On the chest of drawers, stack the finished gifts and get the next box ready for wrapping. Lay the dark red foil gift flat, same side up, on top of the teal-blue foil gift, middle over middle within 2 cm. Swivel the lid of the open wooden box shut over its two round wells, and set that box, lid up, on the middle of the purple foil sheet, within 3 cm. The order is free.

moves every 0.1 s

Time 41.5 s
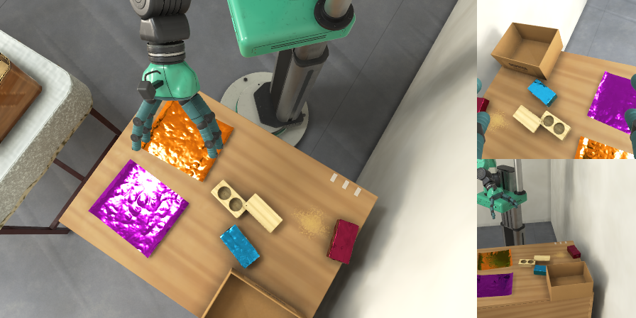C578 R468652290502564423403519513126t518426647i518574647m482574647r482426647e494555379

hold
R506500496503498501500
R514501490507495503500
R524501483510493507500
R531503477511492510500
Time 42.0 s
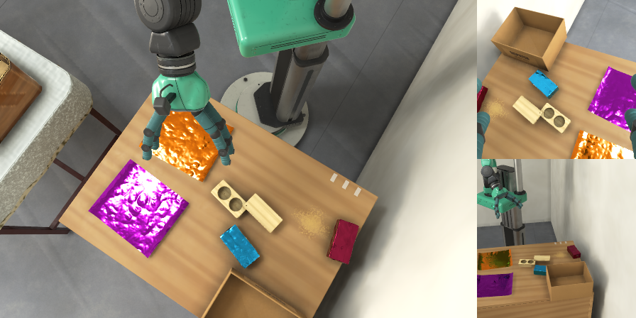C578 R473653286504570429401514509126t518426647i518574647m482574647r482426647e497555377

R533504476510492511500
R532508479508493510500
R531511483506493509500
R527512486505494507500
R522510489503496506500
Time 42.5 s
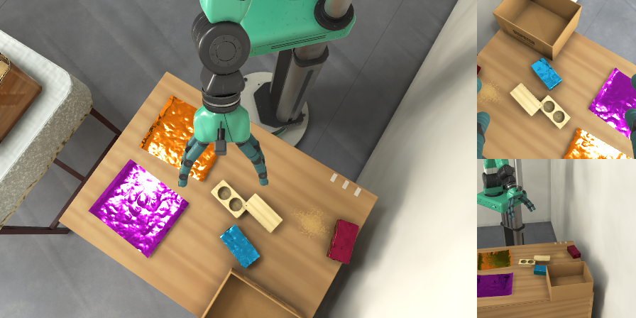C578 R490658276498580440400495496126t518426647i518574647m482574647r482426647e503557369

R519510492502497504500
R518510494501496504500
R517511493502496504500
R522516492502495505500
R532523488501493506500
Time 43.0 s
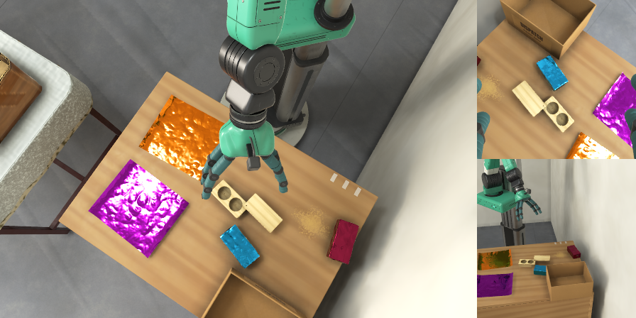C578 R500665273496581441401487489126t518426647i518574647m482574647r482426647e507559363

R535528488501492506500
R529524489500492505500
R520519492499493503500
R517515494498493501500
R518516494498493501500
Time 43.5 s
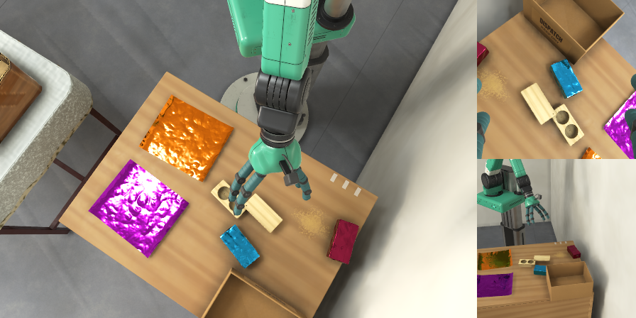C578 R513676268498580441405480476126t518426647i518574647m482574647r482426647e513565352

R521521491498491501500
R524527489498489500500
R526532488498486499500
R527534486498484497500
R529536485498482496500
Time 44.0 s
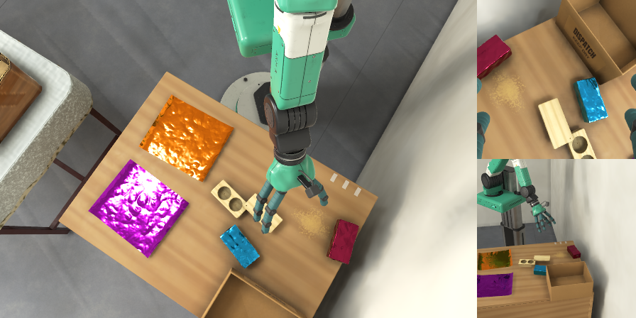C578 R525689263510579439411480459126t518426647i518574647m482574647r482426647e515574339

R529535485499481495500
R528533485500481494500
R527531485500481493500
R528530485501481493500
R529530484501481494500
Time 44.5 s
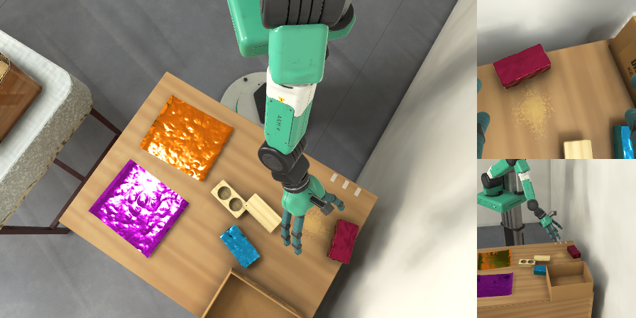C578 R542707255540576449430489430126t518426647i518574647m482574647r482426647e515591324

R530529483501481494500
R531529482501481493500
R531528483501481493500
R531529485501481494500
R528527488501483495500
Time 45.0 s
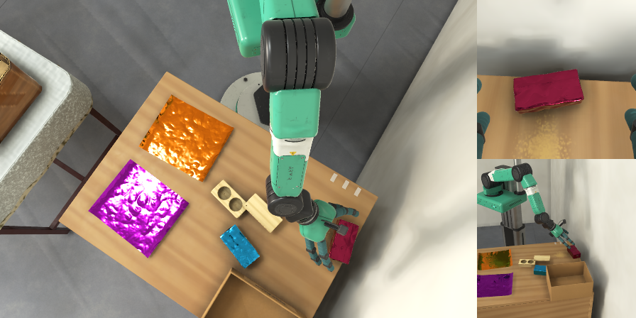C578 R558722247562572467456497410126t518426647i518574647m482574647r482426647e517613312

R522523492502486496500
R515517495501490497500
R507509498501495499500
hold
hold
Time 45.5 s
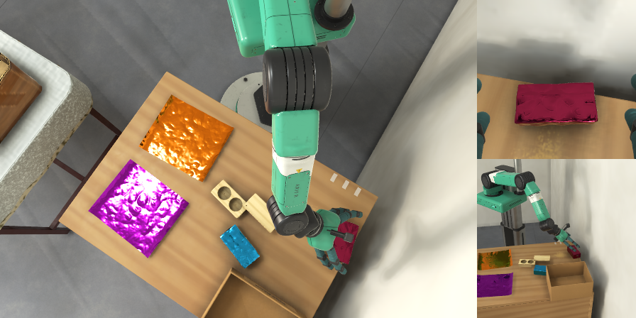C578 R564728246567571477467500406126t518426647i518574647m482574647r482426647e518625308

R500500500
hold
R504511499
R509526499
R511537499
R510538498
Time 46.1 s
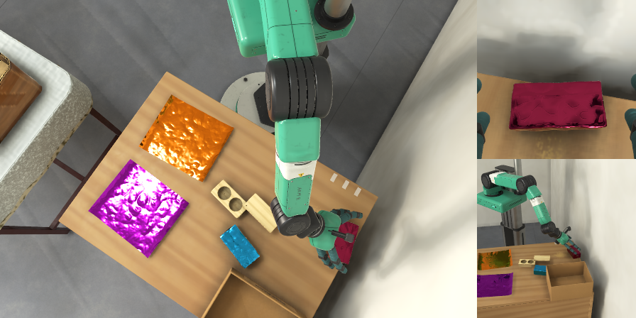C578 R567737246567571477467500406126t518426647i518574647m482574647r482426647e520633307

R506533499
R502527500
R500517500499500500500
hold
hold
